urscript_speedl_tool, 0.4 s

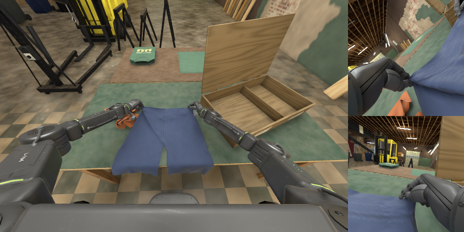R 103 596 536, -60 72 35, 11 -36 93, 0, tips 14 49 101, 20 38 104, 4 31 100, -8 36 47, -18 35 43. L -222 595 537, 18 91 38, -39 42 -82, 0, tips 14 -34 104, 18 -44 106, 3 -42 107, -10 -38 102, -23 -39 92. Base. Head 0 52. Camera 683, 0 79 61, 100 0 0

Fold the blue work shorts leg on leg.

speedl(in_tool([0.000, 0.000, 0.000, 0.00, 0.00, 0.00]), a=5) # right
rq_move(255) # right
set_thumb([0.000, 0.000, 0.000]) # right
set_index([0.000, 0.000, 0.000]) # right
set_middle([0.000, 0.000, 0.000]) # right
set_ring([0.000, 0.000, 0.000]) # right
set_little([0.000, 0.000, 0.000]) # right
speedl(in_tool([0.000, 0.000, 0.001, 0.00, 0.00, 0.00]), a=5) # left
rq_move(255) # left
set_thumb([0.000, 0.000, 0.000]) # left
set_index([0.000, 0.000, 0.000]) # left
set_middle([0.000, 0.000, 0.000]) # left
set_ring([0.000, 0.000, 0.000]) # left
set_little([0.000, 0.000, 0.000]) # left
set_base([0.023, 0.000, 0.000])
set_head([0.00, 0.00])
